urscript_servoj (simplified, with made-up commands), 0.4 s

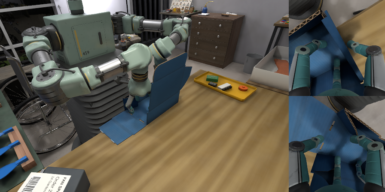R joints 81 17 -78 93 -130 122 123, 461 -23 49, -16 7 -98, -1 100 8, 71, tips 0 -43 146, 37 22 146, -36 24 146. L joints 89 28 -95 106 -131 113 132, 464 134 20, 0 14 -99, -2 99 14, 55, tips 0 36 147, 31 -17 147, -30 -18 147. Torso joints 265. Base. Camera 904 -401 485, -61 56 -56, 70 71 -5
right: servoj([1.4064, 0.3024, -1.3540, 1.6251, -2.2727, 2.1233, 2.1448])
right: rq_move(128)
right: set_thumb([0.000, -0.043, 0.146])
right: set_index([0.037, 0.022, 0.146])
right: set_middle([-0.036, 0.024, 0.146])
left: servoj([1.5568, 0.4970, -1.6666, 1.8529, -2.2871, 1.9691, 2.3008])
left: rq_move(156)
left: set_thumb([0.000, 0.036, 0.147])
left: set_index([0.031, -0.017, 0.147])
left: set_middle([-0.030, -0.018, 0.147])
set_torso([0.265])
set_base([0.000, 0.000, 0.0000])

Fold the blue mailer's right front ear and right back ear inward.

right: servoj([1.4130, 0.2906, -1.3612, 1.5783, -2.2491, 2.1344, 2.1121])
right: rq_move(124)
right: set_index([0.039, 0.022, 0.147])
right: set_middle([-0.039, 0.023, 0.146])
left: servoj([1.5368, 0.4839, -1.6891, 1.8413, -2.3065, 1.9605, 2.3090])
left: rq_move(132)
left: set_thumb([0.000, 0.035, 0.146])
left: set_index([0.032, -0.031, 0.149])
left: set_middle([-0.035, -0.029, 0.149])
set_base([0.000, 0.000, -0.0002])
